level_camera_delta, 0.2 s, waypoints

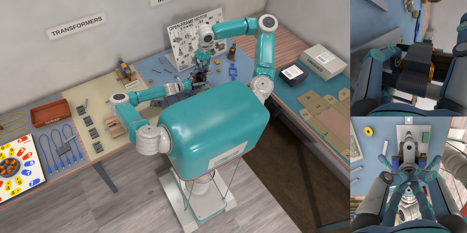R 153 942 934, 0 100 0, -24 -1 -97, 0, tips 0 -7 122, 8 0 120, 0 7 122, -6 0 121. L 148 1078 930, 81 31 50, -18 -68 71, 99, tips 0 89 114, 24 0 124, 0 -23 124, -92 0 111. Base. Camera 1128, 1 84 54, 100 -1 0

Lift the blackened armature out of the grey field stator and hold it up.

R501500501500500500500t501530473i465498464m501465464r535498464 L503508503500500500485t500499500i490500497m500510497r500500500 B500500500
